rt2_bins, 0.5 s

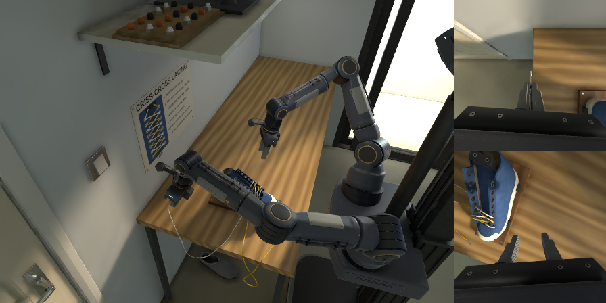R 488 -171 200, 16 8 -98, 38 -92 -1, 42. L 737 203 210, 32 -1 -95, -16 -99 -5, 2. Base. Camera 363 818 1047, 21 -73 -65, -96 -28 0

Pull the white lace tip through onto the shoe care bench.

0 132 132 117 138 82 181 158 135 80 57 117 127 143 248 128 128 128
